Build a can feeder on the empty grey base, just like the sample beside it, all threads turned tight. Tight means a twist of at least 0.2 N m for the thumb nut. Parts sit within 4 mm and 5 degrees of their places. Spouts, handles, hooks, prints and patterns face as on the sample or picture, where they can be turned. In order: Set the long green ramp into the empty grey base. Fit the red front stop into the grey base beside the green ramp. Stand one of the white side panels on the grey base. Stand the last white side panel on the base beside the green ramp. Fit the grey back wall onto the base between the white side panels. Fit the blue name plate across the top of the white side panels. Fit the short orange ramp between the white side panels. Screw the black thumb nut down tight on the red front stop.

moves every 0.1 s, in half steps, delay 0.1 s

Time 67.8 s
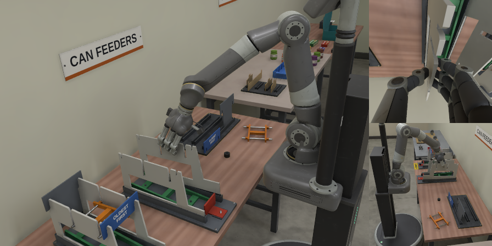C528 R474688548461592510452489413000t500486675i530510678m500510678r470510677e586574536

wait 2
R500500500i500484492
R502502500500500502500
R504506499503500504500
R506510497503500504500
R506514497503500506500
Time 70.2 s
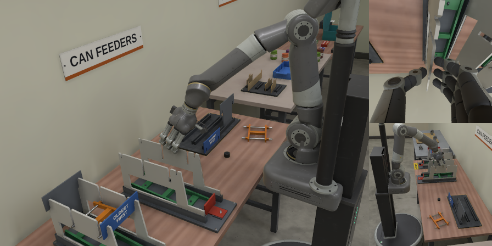C528 R477685547457589513452489413015t500479675i530517678m500518678r470517677e593573531

R525422546497516493500t500498500
R532440563494522489500
R537458576492526487500
R543478588492530487500
R546492593490532488500
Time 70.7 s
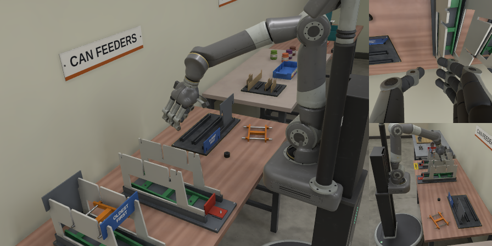C528 R484664562466593515436489424028t500473676i530524678m500525678r470525678e600572527

R546504595490532488500
R548512595488532488500
R548514595488532488500
R549514597488532490500
R548514595488532492500
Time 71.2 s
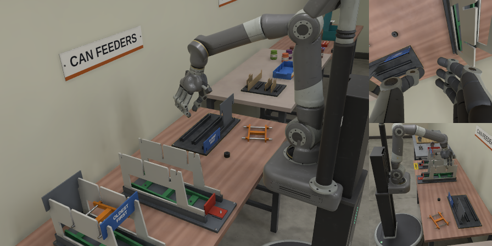C528 R498664587481597512416490447028t500473676i530525678m500525678r470525678e596572534

R548514595486532492500
R548514595484532493500
R548516595485532495500e481512561
R548516595487532494500
R550514594485532497500
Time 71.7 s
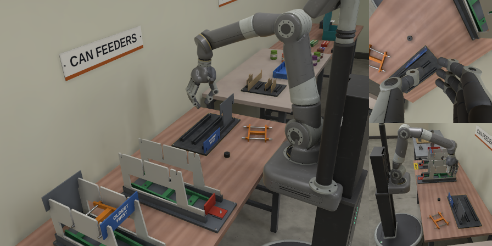C528 R512669613489599502403490477028t500473676i530525678m500525678r470525678e590575547

R548514595486532499500
R549516597486532499500
R550516594486532499500
R550514594484532501500
R550514594484532503500
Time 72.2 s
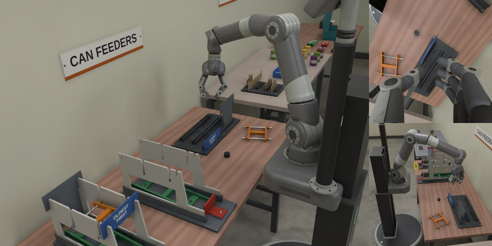C528 R524672637491599492401491506028t500473676i530525678m500525678r470525678e586581566

R550516594486532503500
R550516594487532505500
R550516592487530505500
R549522588487530507500
R544528581487528507500
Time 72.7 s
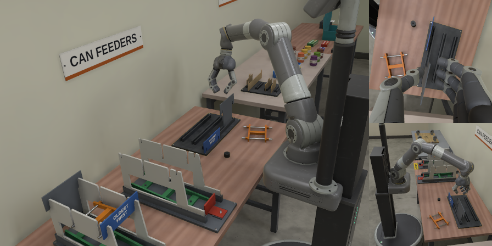C528 R540677665483596480409492540028t500473676i530525678m500525678r470525678e586594588

R534534561491520506500
R520536539496514503500
R510524519498508502500
R503512506
hold
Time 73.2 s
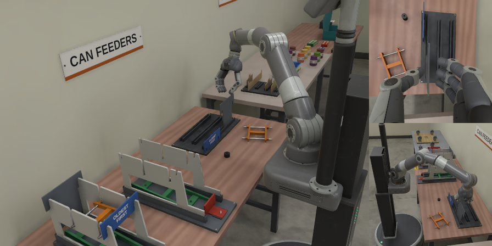C528 R548685680475594476418492556028t500473676i530525678m500525678r470525678e588607602

hold
hold
R500500500
R500502500t500503500i500497500m500496500r500497500
R500504500t500504500i500496500r500496500
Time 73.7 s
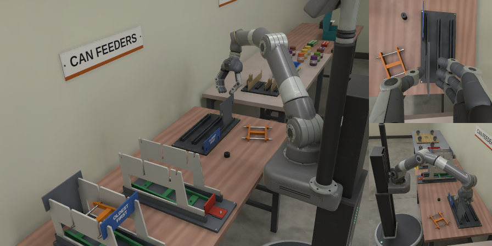C528 R548685680474594476418492556028t500473676i530524678m500525678r470525678e589607602

R500508500t500504500i500496500m500496500
R498522498t500504500i500496500m500496500r500496500
R498536498t500504500i500496500m500496500r500496500
R498544500t500504500i500496500m500496500r500496500
R500548500t500504500i500496500m500496500r500496500
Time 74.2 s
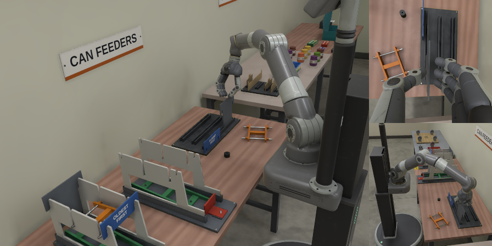C528 R548692680474594476418492556016t500479675i530518678m500518678r470519678e588608602

R502546500t500504500i500496500m500496500r500496500
R500540500t500504500i500496500m500496500r500496500
R500526500t500504500i500496500m500496500r500496500
R500512500t500504500i500496500m500496500r500496500
Rt500504500i500496500m500495500r500496500
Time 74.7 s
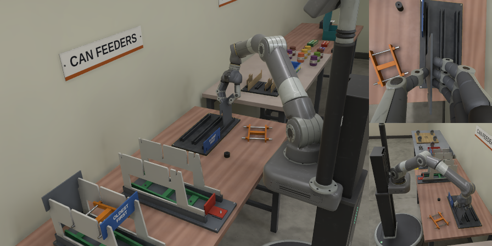C528 R548702680474594476418492556005t500485675i530513678m500512678r470513678e588610604

Rt500504500i500495500m500495500r500496500
Rt500499500i500501500m500501500r500496500
Rt500506498i500498499m500497499r500498499
Rt500517492i500492496m500491496r500493496
R500496500t500527485i500485493m500485493r500488493
R500486500t500528483i500484492m500484492r500486493
